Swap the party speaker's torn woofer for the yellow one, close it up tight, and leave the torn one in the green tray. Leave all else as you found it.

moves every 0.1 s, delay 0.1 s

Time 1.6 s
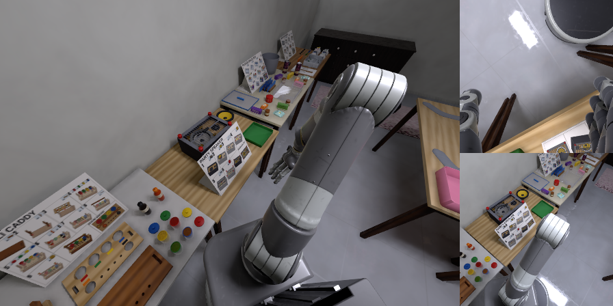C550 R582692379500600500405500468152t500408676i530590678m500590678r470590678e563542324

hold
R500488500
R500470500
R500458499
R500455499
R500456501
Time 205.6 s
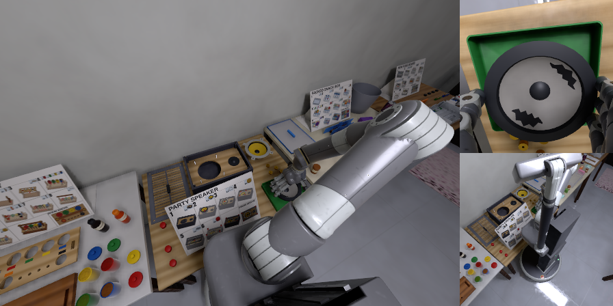C550 R585711367502600500403502475152t500415677i530590678m500596675r470590678e592558315

hold
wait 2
R500501500t500518504i500490503m500490504r500491503
Rt500501500i500500501m500500501r500500501
Rt500499500i500502499m500502499r500502499
Rt500498500i500502498m500502498r500502498
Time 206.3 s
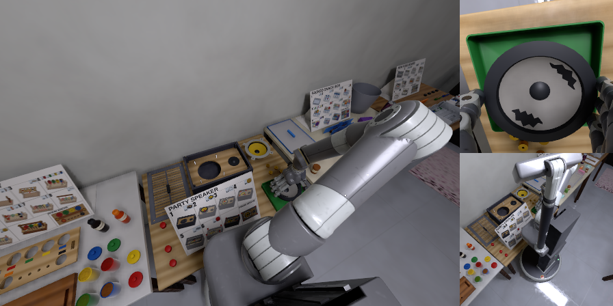C550 R585711367502600501403502475152t500414676i530591678m500596675r470591678e592558316

R499500499t500497501i500503498m500503497r500503498
R499498500t500488496i500508495m500508494r500508495
R497487505t500480490i500515490m500516489r500515490
R494476512500499500500t500482489
R487481527499498500500t500489492i500507495m500506495r500508495
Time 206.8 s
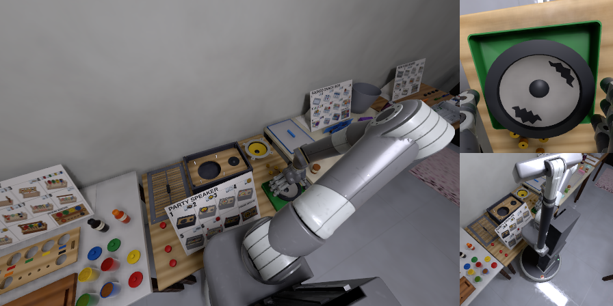C550 R585709368502600501403502475152t500402673i530600673m500605669r470599673e591556315

R481493542499498501500m500499500r500503498e497512521
R477501550499498501500m500495504e497519529
R477501551500498501500e494520531
R476500550500498500500e491520531
R477500549500498500500
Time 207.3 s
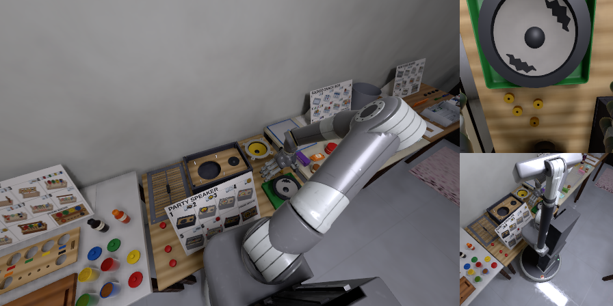C550 R575704390500600500404500472152t500392665i530607668m500608667r470607667e588562325

R477500550501497501500
R477500550
R477500550500498500500
R477500550500497500500
R478501548
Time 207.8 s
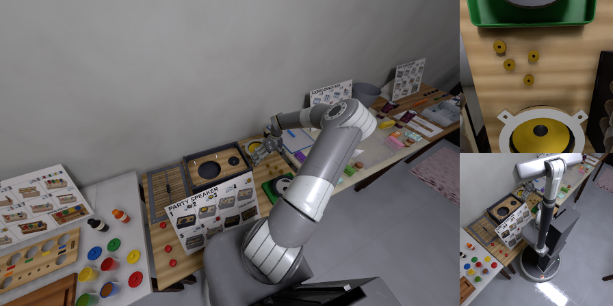C550 R562704418499600499405499468152t500391665i530607668m500607668r470607667e580574343

R479501545501498500500e481527526
R481500540501498500500
R486500532501498500500
R492500517
hold
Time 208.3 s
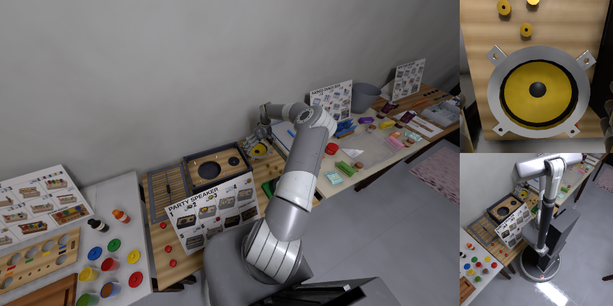C550 R552705441498600498407498464152t500391665i530607668m500607668r470607667e569588357

R501499500
hold
hold
hold
R500510500500501500500
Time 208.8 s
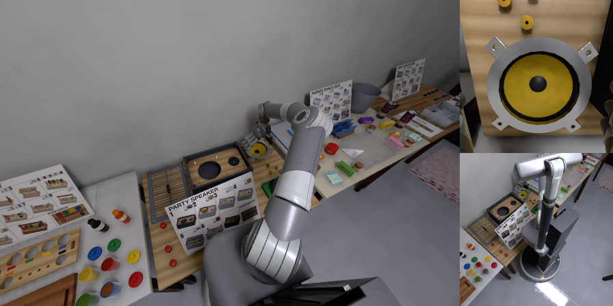C550 R551705442499600499407498464152t500391665i530607668m500607668r470607667e568589357

R501520500
R501521499
R501515499
R500507500501500500500
hold
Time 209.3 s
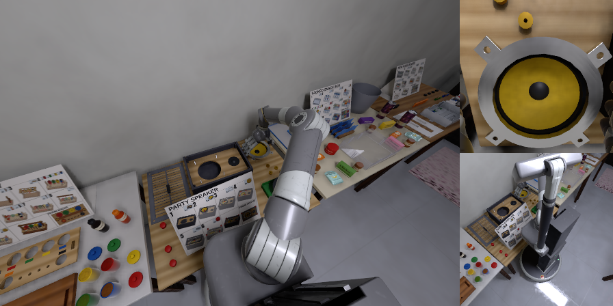C550 R552712442499600499407498464152t500391665i530607668m500607668r470607667e568594359

hold
hold
Rt500503503i500495504m500493505r500495504
hold
Rt500505504i500495504m500493505r500495504
Rt500508505i500494504m500499500r500494504
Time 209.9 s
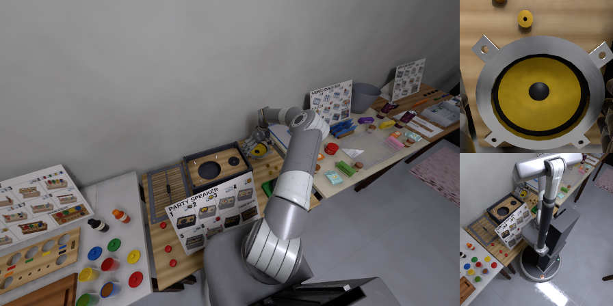C550 R551713442499600500407499464152t500393667i530603671m500603671r470603670e568594359

Rt500508505i500494504r500494504
Rt500507504i500494504r500494504
Rt500506503i500494503r500494503
Rt500505503i500493503r500493503
Rt500503502i500498501r500494503
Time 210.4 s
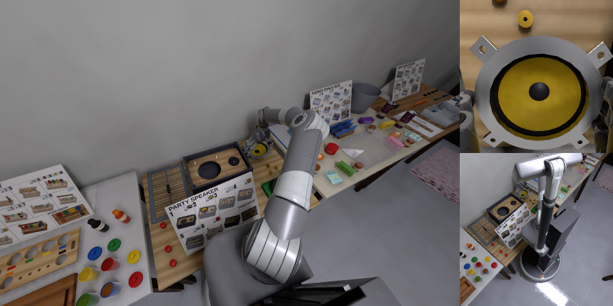C550 R551713442499600500407499464152t500403673i530595676m500603670r470595676e568594359

Rt500501500i500498501m500499501r500499501
Rt500507503i500496502m500496502r500497501
Rt500513505i500492503m500493503r500493502
Rt500514505i500491503m500493503r500492503
Rt500514505i500491503m500493503r500492503
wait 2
R500499500
R500497500
R500495500
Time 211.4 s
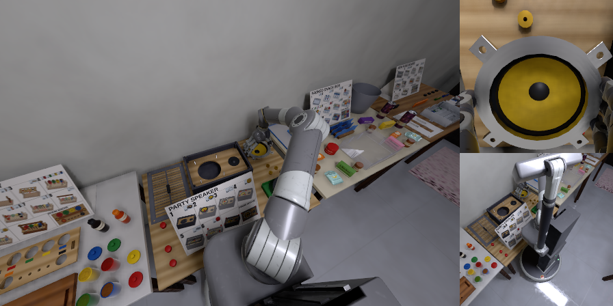C550 R551713442498600500407498464152t500405674i530593676m500600672r470593676e568594359

R500492500
R500490500
R500488499
R503485494
R506484487500501500500
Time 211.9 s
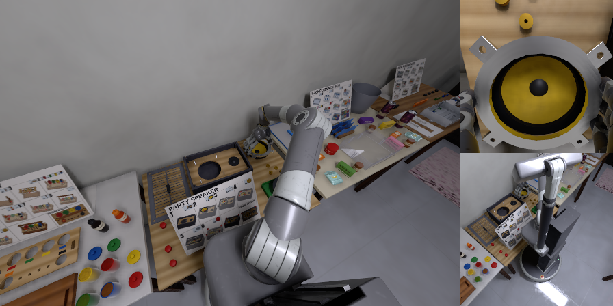C550 R551708442499600500407499464152t500405674i530593676m500600672r470593676e568591358

R511489475
R516496465500502501500e523480478
R519500459e525480475
R520500457499502500500e521479475
R519499457499502500500
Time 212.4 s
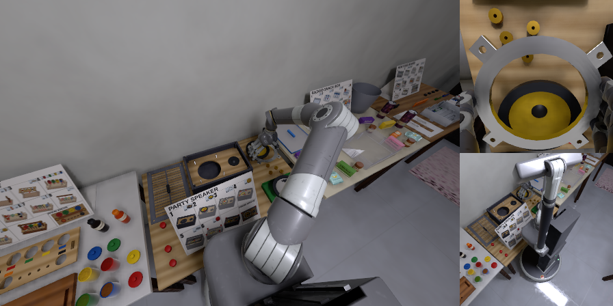C550 R559704425498600500406499467152t500405674i530593676m500600672r470593676e577579348

R519500457499502500500
R520500456499502500500
R520500456499502501500
R520500457499502501500
R520501457500502500500e513485473
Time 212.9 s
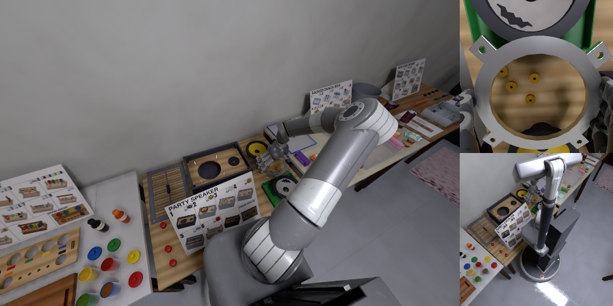C550 R570705401498600500404498471152t500405674i530593676m500600672r470593676e586567333

R519501457500502500500e512486473
R519500457499502500500e509486473
R519500458499502500500
R519500460499502500500
R517500464
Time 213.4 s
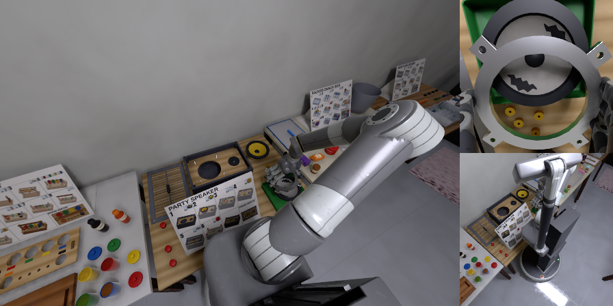C550 R581705377499600500403499474152t500405674i530593676m500600672r470593676e591559318

R513500471499501500500
R507500484
hold
hold
hold
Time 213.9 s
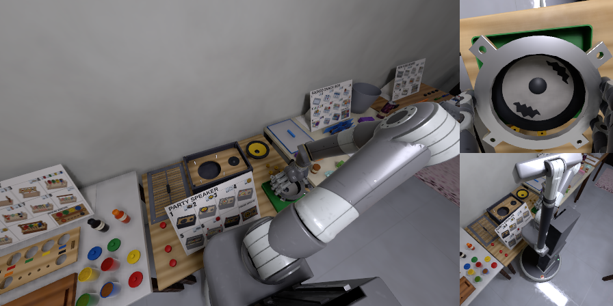C550 R585705367498600500403498475152t500405674i530593676m500600672r470593676e592555311

R499506500
R499513501
R500514502
R500510501
hold
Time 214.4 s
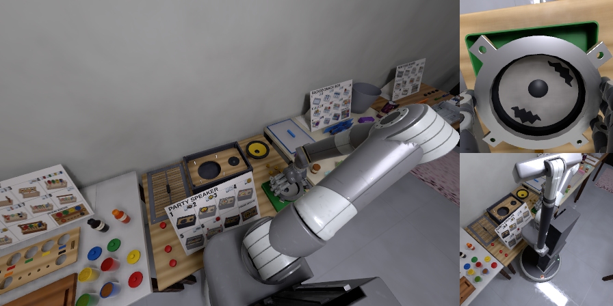C550 R585710368498600499403498475152t500405674i530593676m500600672r470593676e593558314

hold
hold
R500501500t500506503i500496502m500497502r500496502
Rt500501500i500500501m500500501r500500501
R500501500t500499499i500501499m500501499r500502499
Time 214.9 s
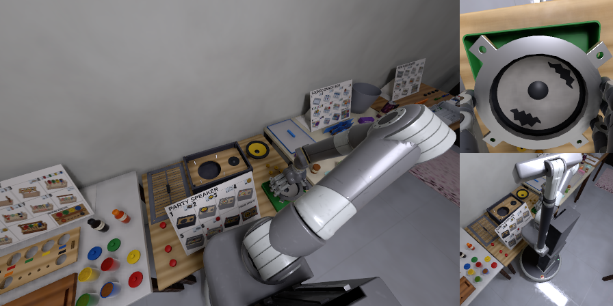C550 R585711368498600499403498475152t500404674i530593676m500601672r470594676e594559315

Rt500497498i500502498m500502497r500502498
Rt500497498i500503498m500503497r500502498
R500497500
R498484503501500500500t500497499i500505497m500501500r500505497
R495473510t500496498m500499501r500505497e495487489
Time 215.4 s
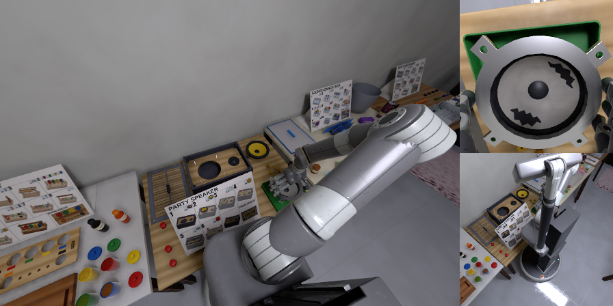C550 R585710368498600499403498475152t500402671i530597674m500604669r470597674e593559314

R488478526500499500500t500496498i500504497m500497502e494496504
R481491542500498499500m500498502e493508522
R477500550499498499500t500498499r500501499e491515532
R477501551500498499500
R477501550501497500500t500499499
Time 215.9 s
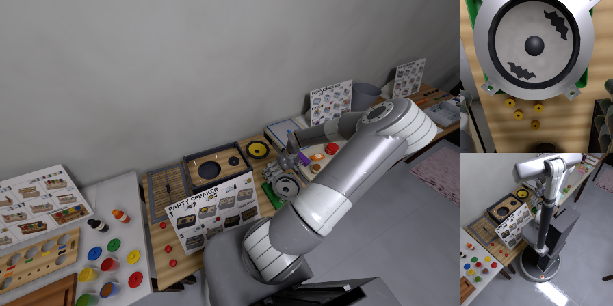C550 R576703387499600499404499473152t500397669i530601671m500602671r470601671e590559320

R477502550501497500500
R477502550500498499500t500499500
R477501551501498499500t500499500
R477501551501497499500e484524531
R478502550501497499500e482526530
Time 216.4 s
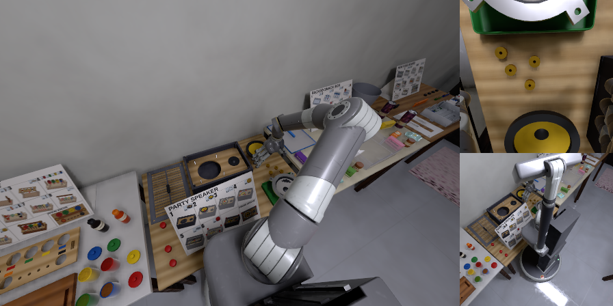C550 R564704415500600500405500468152t500396669i530602671m500602671r470602671e582570339

R478502549501498499500e478525529
R478502546501498499500e476525527
R481501540501498499500e478523523
R486501532501498499500
R493500518
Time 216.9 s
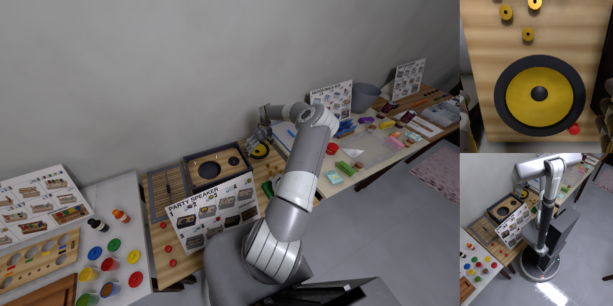C550 R553705440501600500407501464152t500396669i530602671m500602671r470602671e570586355

R498500505
hold
hold
R500511500501500500500
R500520500
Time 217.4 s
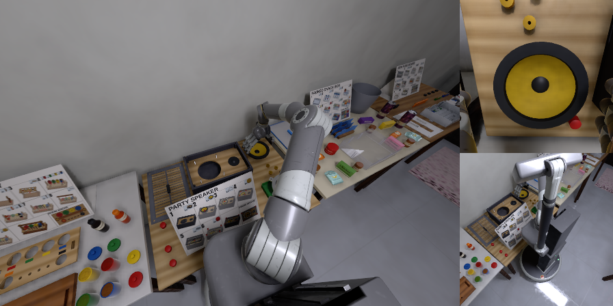C550 R552705443502600500407502464152t500396669i530602671m500602671r470602671e567588358

R500521500
R500515501501500500500
R500508500
hold
hold
